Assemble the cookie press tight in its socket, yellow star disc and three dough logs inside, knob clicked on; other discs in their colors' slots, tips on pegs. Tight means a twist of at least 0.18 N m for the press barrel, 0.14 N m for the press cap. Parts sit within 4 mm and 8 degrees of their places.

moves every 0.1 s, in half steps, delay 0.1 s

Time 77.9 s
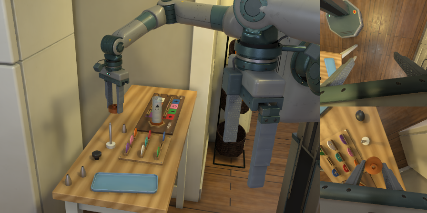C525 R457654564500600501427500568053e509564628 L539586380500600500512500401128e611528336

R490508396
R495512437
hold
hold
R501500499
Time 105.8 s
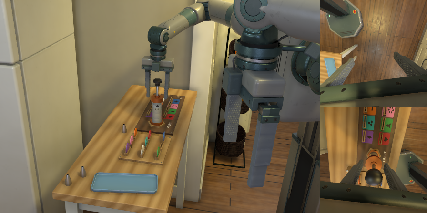C525 R501648598500600500598500479066e558565659 L539586381500600500512500401128e611527336

R502376496500496500500
R503380489500486500500e496472498 Le497498503
R503416470503462500500
R503458452504434499500
R501496438507414499500
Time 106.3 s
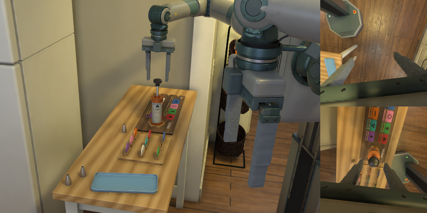C525 R501629594499600501600501495066e556561658 L539586381500600500512500401128e611527336

R500524431508406500460
R494536430508404500460
R490540431508402503474
R482542435507402505500
R478542436505402506500e431506465
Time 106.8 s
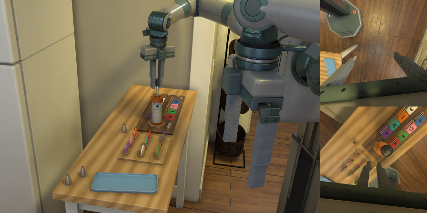C525 R499635580496600506582500558020e540560652 L539586380500600500512500401128e611527336

R471542438503402506500e437506465
R468542437503402506500e440506466
R464542439501402507500e444510462
R464542439502402509500e447512465
R464542439501404510500e454512469
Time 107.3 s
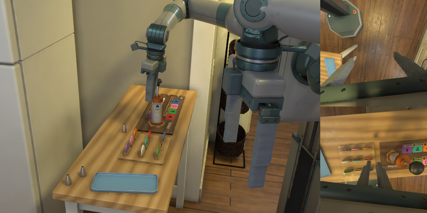C525 R492644568489599504527500596020e528562644 L539586380500600500512500401128e611527336

R464542439498404510500
R462542437497402508500
R462542437497402508500
R464540436497402508500e465514473
R465540437495402510500e467512473
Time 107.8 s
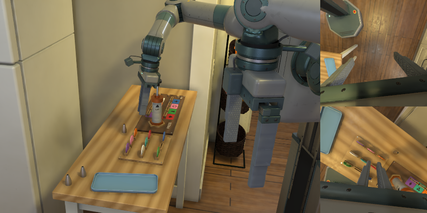C525 R484653555484599493461500592020e520565638 L539586380500600500512500401128e611527336

R465542437494402508500e465512467
R468544437493402507500e464512465
R468548437491402505500e461512462
R469552439491404505500
R473556446491416505500
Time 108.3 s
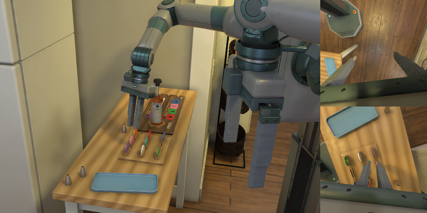C525 R477662543490597480412501548020e512567631 L539586380500600500512500401128e611528336

R480558456493432504500
R487544474494456503500
hold
R499508496
hold
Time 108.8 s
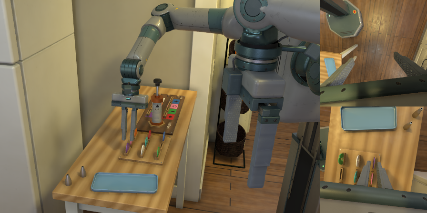C525 R474670537496597474402501518020e508571626 L539586380500600500512500401128e611528336

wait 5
R503498503
hold
hold
hold
R500508503501500501500
R500520503
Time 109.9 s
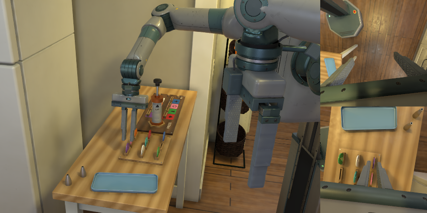C525 R474670537495597474402500518020e508571626 L539586380500600500512500401128e611528336

R500532503
R501538501
R501530501
R501518501500498500480
R501506501
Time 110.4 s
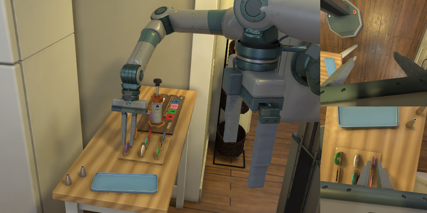C525 R474676537495597475402500518020e508575625 L539586380500600500512500401128e611528336

hold
hold
R501496501
R501478501
R497458508e504476507
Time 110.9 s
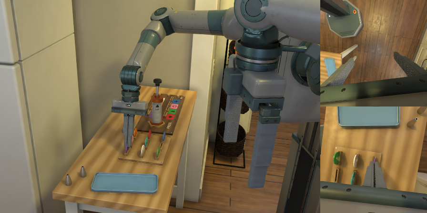C525 R474676537496597475402500517002e508575625 L539586380500600500512500401128e611528336

R481446541e520462528
R463448582
R445462619
R436474644
R433486656
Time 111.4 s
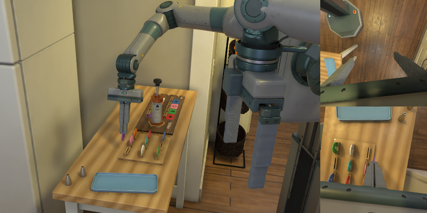C525 R466668553495597475402500517002e515569633 L539586380500600500512500401128e611528336

R440492664500502500500e554492548
R461494666e562492552
R488494669e571492555
R526496667
R561496660
